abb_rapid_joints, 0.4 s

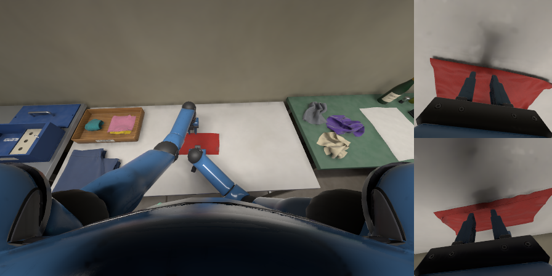R joints -45 4 91 -21 -75 48, 459 52 48, 49 -1 -87, 3 100 1, 35. L joints -12 37 46 1 -87 -167, 610 99 47, -7 0 -100, 2 -100 0, 34. Torso joints 746. Base. Head 0 60. Camera 96 0 855, 50 0 -87, 0 -100 0
T_ROB_R: MoveAbsJ [-44.9,4.0,91.2,-21.2,-75.1,48.3], vmax, fine, tool0;
T_ROB_R: g_MoveTo 35.2;
T_ROB_L: MoveAbsJ [-12.0,36.9,46.5,1.0,-87.4,-167.0], vmax, fine, tool0;
T_ROB_L: g_MoveTo 33.5;
Set_torso [746.5];
Set_base [0.0,0.0,0.0];
Set_head [-0.1,60.1];

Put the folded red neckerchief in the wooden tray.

T_ROB_R: MoveAbsJ [-45.3,6.2,86.9,-21.5,-73.2,49.5], vmax, fine, tool0;
T_ROB_L: MoveAbsJ [-13.7,38.3,42.1,1.1,-84.5,-165.4], vmax, fine, tool0;
Set_base [0.0,-0.1,0.0];
Set_head [-0.2,60.1];
